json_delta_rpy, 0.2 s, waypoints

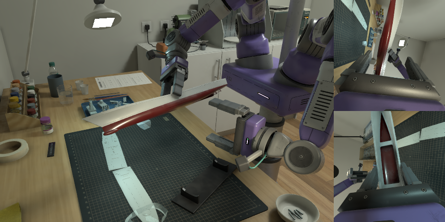R 523 83 214, 44 70 -57, 25 -70 -67, 62. L 493 280 216, 39 -92 2, 2 4 100, 94. Camera 856 795 547, -37 -82 -44, -91 41 0

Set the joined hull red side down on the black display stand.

{"right": {"position": {"x": 4.1, "y": 17.8, "z": -5.3}, "rotation": {"roll": -8.5, "pitch": -3.0, "yaw": 1.7}, "grip": 0.56}, "left": {"position": {"x": 5.3, "y": 47.5, "z": 16.1}, "rotation": {"roll": 4.7, "pitch": 2.1, "yaw": 5.1}}}
